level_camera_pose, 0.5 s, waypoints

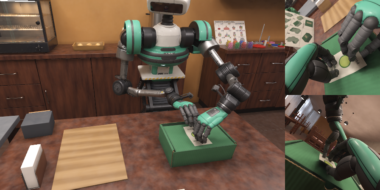R 234 470 683, 24 65 -72, 20 -76 -62, 18, tips 15 30 123, 21 63 125, 4 63 125, -12 63 121, -27 65 109. L 249 476 610, -4 100 -2, 95 4 30, 13, tips 15 -33 125, 21 -60 125, 4 -61 125, -13 -61 122, -28 -63 109. Base. Camera 1331, 1 44 90, 100 -2 0
R559617421524565428520424438018t500500500i500500500m500500500r500500500l500500500 L562619402496600498595504530013t500500500i500500500m500500500r500500500l500500500 B500500500

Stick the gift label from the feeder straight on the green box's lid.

R557616424523565428520424438025t498495502 L562621402496600498595505530011t497498500
